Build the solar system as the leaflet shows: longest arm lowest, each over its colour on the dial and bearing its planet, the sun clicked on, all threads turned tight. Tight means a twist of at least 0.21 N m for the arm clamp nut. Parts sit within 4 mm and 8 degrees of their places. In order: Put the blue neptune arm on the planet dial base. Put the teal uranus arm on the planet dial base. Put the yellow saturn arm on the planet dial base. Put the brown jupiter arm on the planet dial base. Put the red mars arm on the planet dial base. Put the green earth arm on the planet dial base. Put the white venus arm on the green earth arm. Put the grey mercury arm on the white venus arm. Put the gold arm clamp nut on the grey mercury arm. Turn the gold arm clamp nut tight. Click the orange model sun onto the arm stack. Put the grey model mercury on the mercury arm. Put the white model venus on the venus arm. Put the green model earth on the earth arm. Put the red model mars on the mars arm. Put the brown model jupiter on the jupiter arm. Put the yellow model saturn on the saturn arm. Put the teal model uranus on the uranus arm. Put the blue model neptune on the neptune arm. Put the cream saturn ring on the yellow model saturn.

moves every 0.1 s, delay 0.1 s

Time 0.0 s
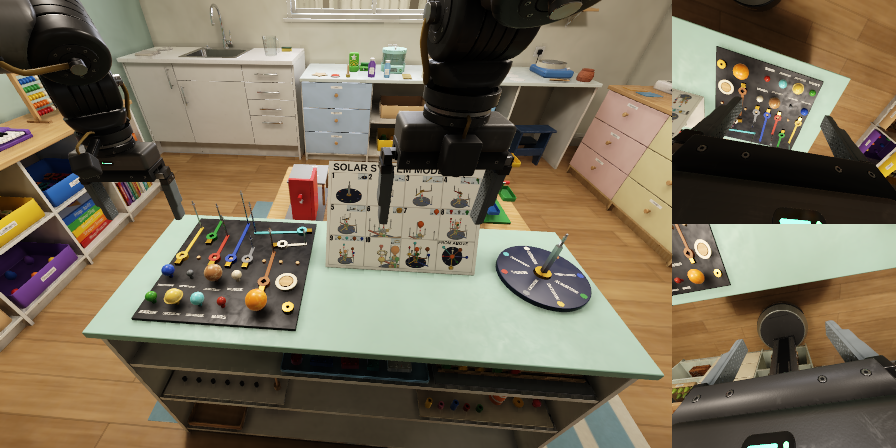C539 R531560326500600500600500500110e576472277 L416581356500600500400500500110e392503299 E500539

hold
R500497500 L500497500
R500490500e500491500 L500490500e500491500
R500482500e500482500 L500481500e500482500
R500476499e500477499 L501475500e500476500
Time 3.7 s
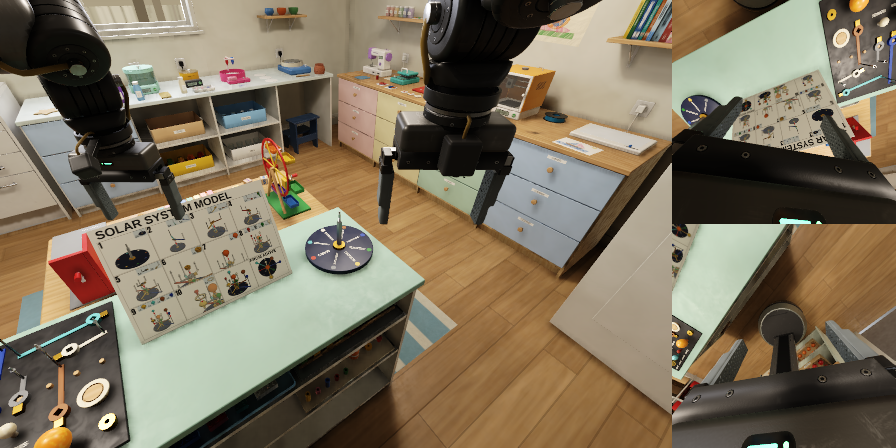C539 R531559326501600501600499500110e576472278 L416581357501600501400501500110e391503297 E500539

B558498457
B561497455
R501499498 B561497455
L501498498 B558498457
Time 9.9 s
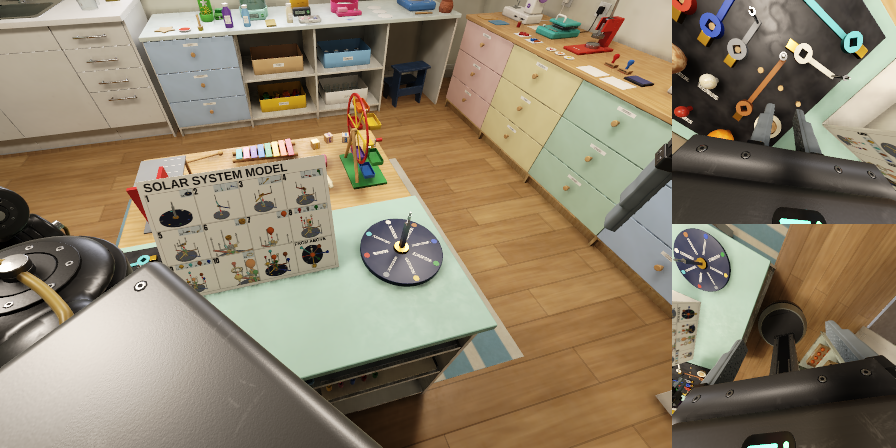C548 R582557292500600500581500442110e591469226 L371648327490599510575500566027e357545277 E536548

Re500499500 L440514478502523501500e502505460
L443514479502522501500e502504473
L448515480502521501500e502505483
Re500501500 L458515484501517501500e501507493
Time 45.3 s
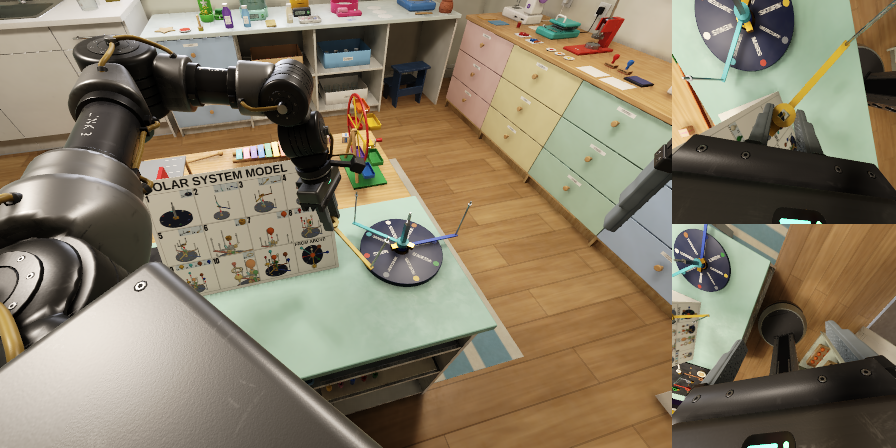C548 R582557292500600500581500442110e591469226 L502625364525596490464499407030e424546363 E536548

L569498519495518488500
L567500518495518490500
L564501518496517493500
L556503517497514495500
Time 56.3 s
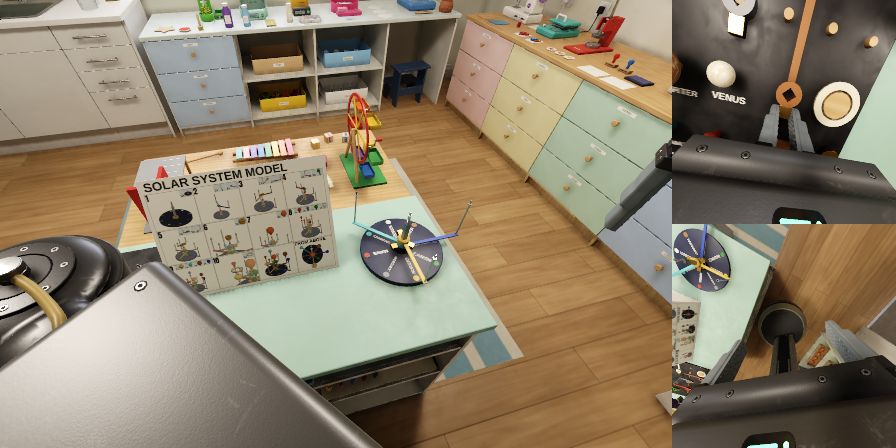C548 R582557292500600500581500442110e591469226 L370668303496598517596500527015e358548257 E536548

L507473506500512500500
L512464511500523500500
L517458515500533500500e505462510
L521458518500540500500
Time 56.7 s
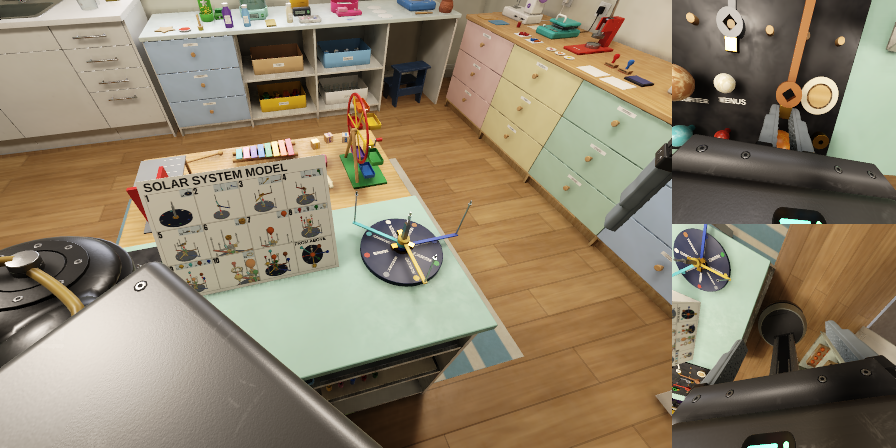C548 R582557292500600500581500442110e591469226 L372657305499599517600500509015e358538259 E536548

L524462519500544500500
L526470521500547499500
L528479522500546499500
L533489526500542499500e501497535
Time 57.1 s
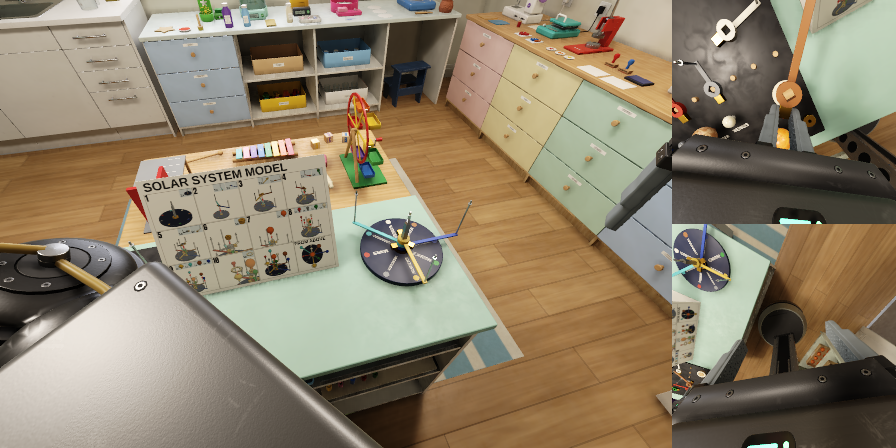C548 R582556292500600500581500442110e590469226 L381641313508599515586500449015e361524267 E536548

L539496530500537500500e500507544
L547499535500528500500e500513552
L553500536500518500500
L556500537500509500500
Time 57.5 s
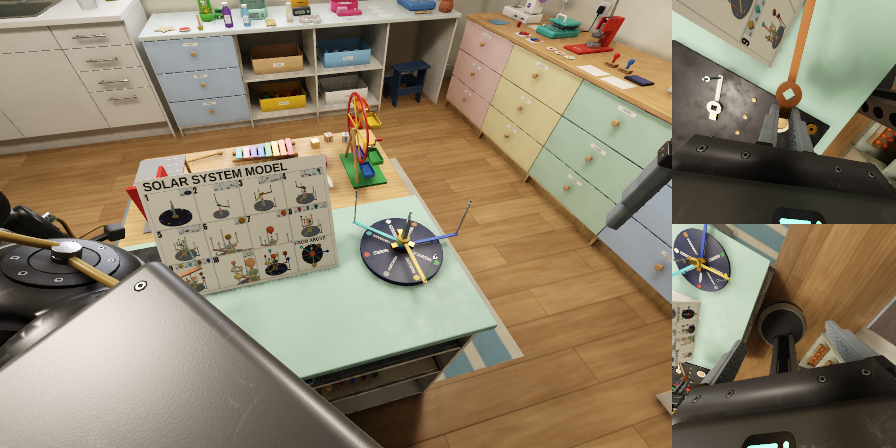C548 R582556292500600500581500442110e590469226 L397638325515599508549500413015e361524285 E536548

L559500535
L560500532
L561499529
L563498525
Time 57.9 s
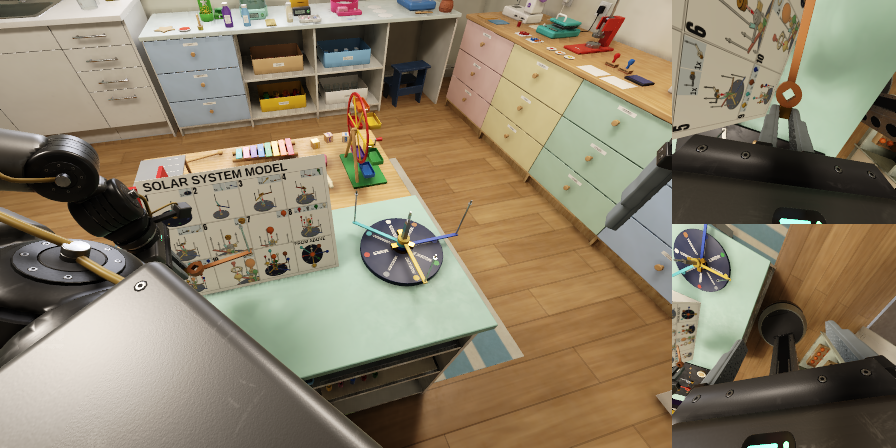C548 R582556292500600500581500442110e590469226 L421638339516599507541500409015e366535310 E536548

L564497523
L564493520
L564489518
L557485514501500500500e551528547
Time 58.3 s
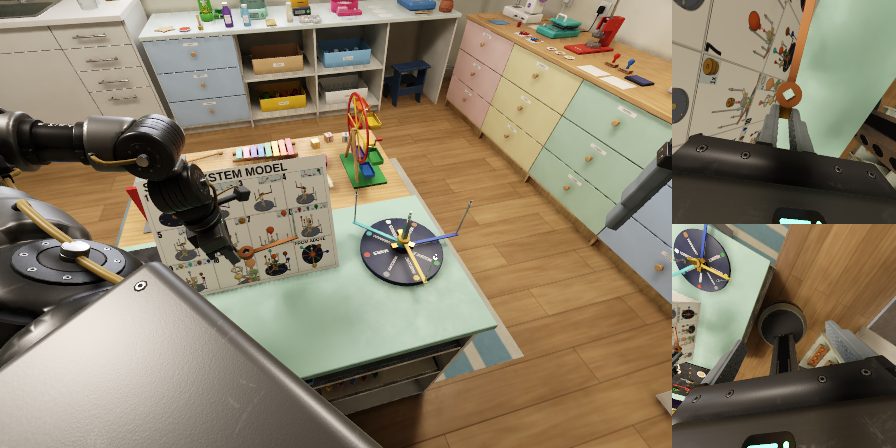C548 R582556292500600500581500442110e590469225 L447637349516599507542499409015e379554334 E536548

L551483512e550505541
L549482512e550487537
L554481513500498500500e556480536
L560482514500495500500e562475534
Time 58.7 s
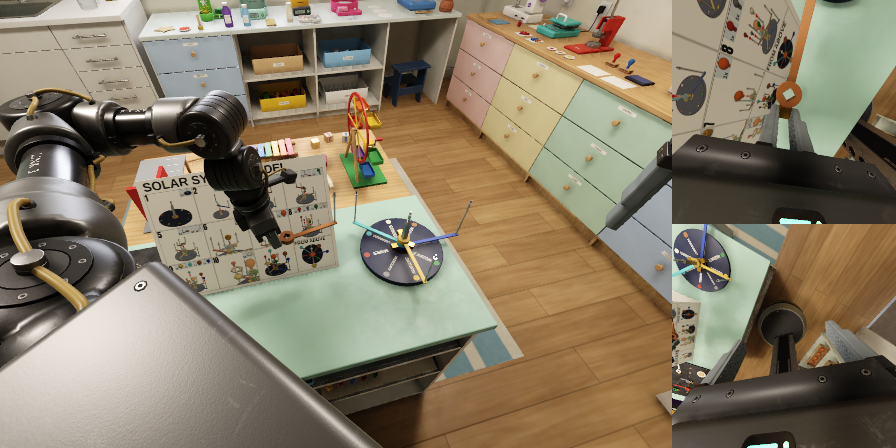C548 R582556292500600500581500442110e590469226 L470631355516598507542500409015e400559352 E536548

Re501501500 L564487515500490500500e568471529
L565493515500487500500e570467522
L565497515500484500500e572465515
L565498515501482499500e575465507
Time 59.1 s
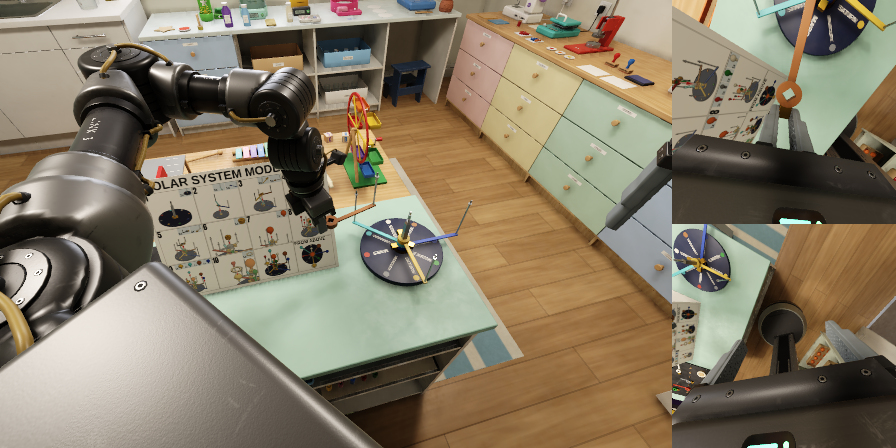C548 R582556292500600500581500442110e591469225 L495625361514599508553500415015e427548364 E536548

L565499515501481499500e572477502
L566499515501481499500e571491498
L563502513500481499500e565501495
L556504512500483499500
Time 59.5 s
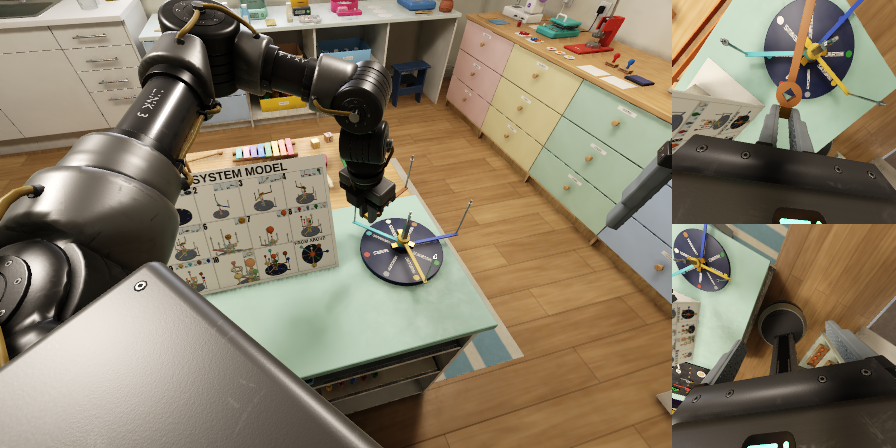C548 R582556292500600500581500442110e591469226 L522624368511599513573500432015e458537366 E536548

L544505509500487499500
L531506506500491499500
L517507502500495499500
L506506501
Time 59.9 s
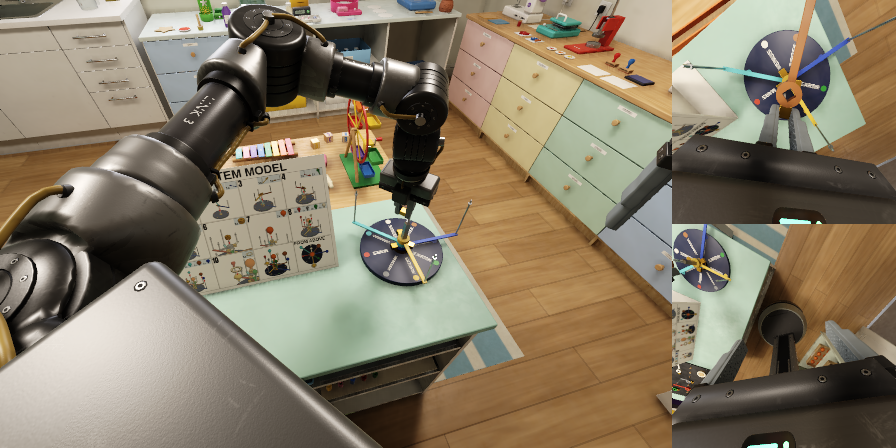C548 R582556292500600500581500442110e590469226 L541626372509599515585500448015e478539363 E536548

L501503500
hold
hold
L500502499
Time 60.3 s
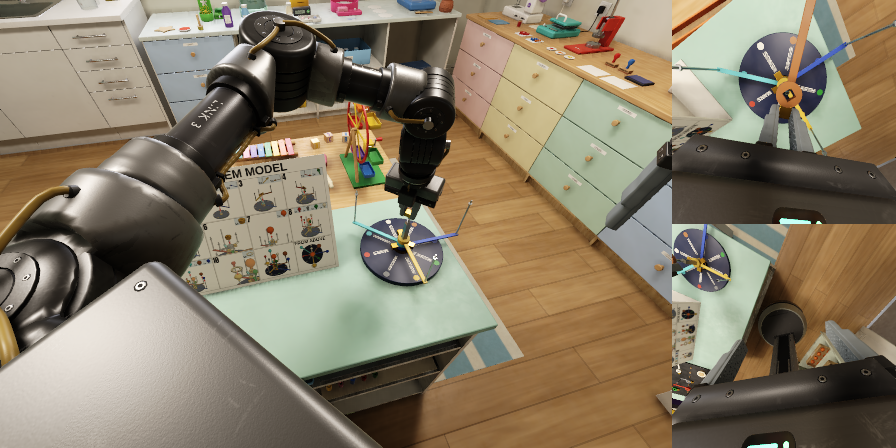C548 R582556292500600500581500442110e591469226 L543628372509598515586499449015e480541362 E536548

L499506499
L499512500
L499518500
L500522500
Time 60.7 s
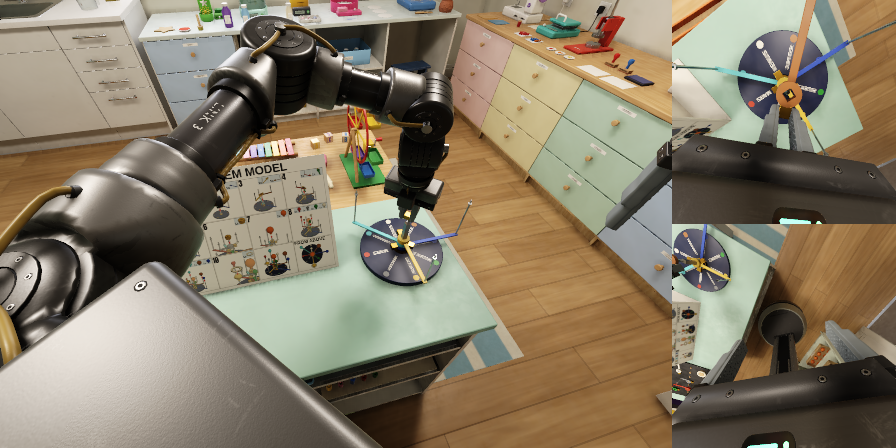C548 R582556292500600500581500442110e591469226 L543630372509599515586499449015e480542363 E536548

L500525500
L500524500
L500525499
L500527499
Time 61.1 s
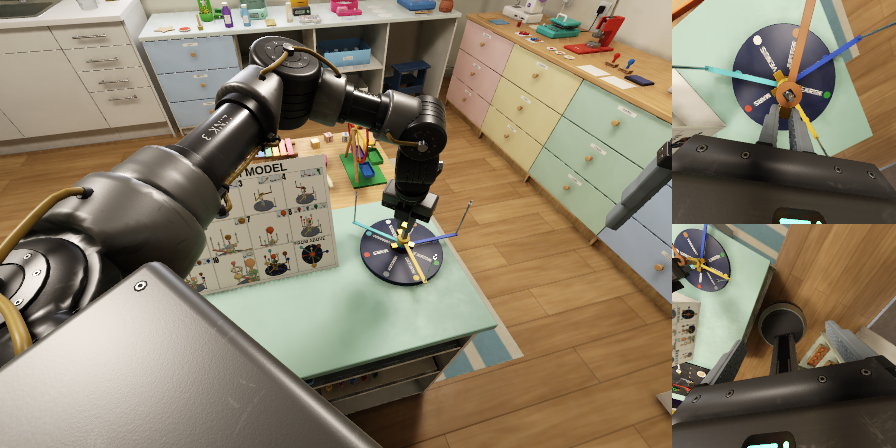C548 R582556292500600500581500442110e591469226 L543640372509599515586500449015e481549363 E536548

L500529500
L500527500
L500522500
L500513500
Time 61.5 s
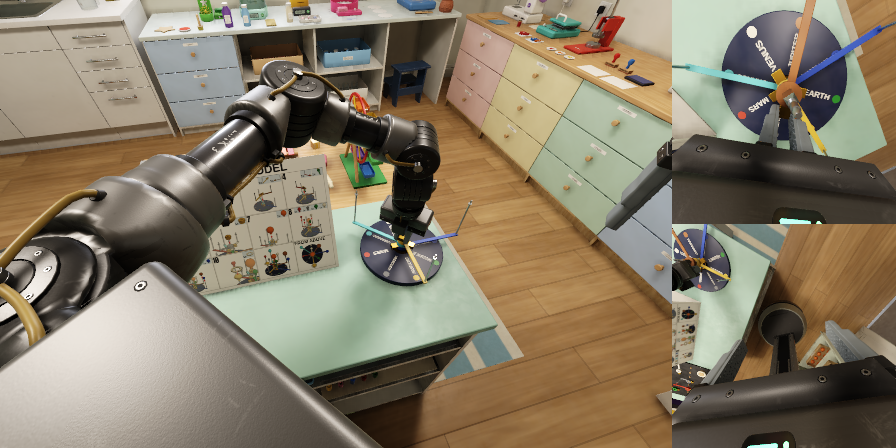C548 R582556292500600500581500442110e591469226 L543652372509599514586499449015e482557362 E536548

L500506499
hold
hold
hold
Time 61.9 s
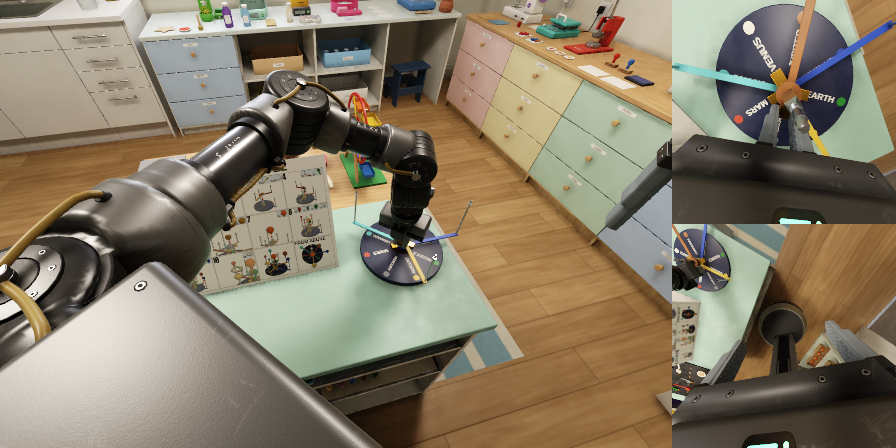C548 R582556292500600500581500442110e591469226 L543655372509598515586500449015e483559362 E536548

L500501500500500500512
hold
hold
hold
L500499500
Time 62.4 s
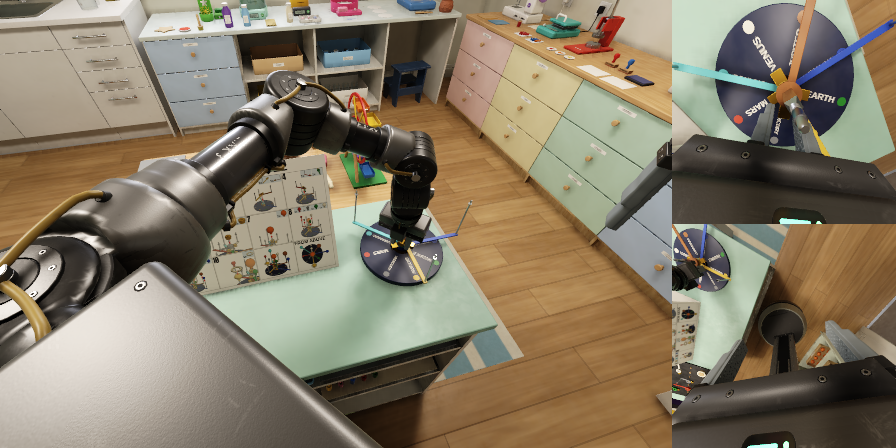C548 R582556292500600500581500442110e591469226 L543655372509598515586500449027e483559362 E536548

L499495500
L498490500
L493480499500499500500e493483504
Re498499499 L485471497
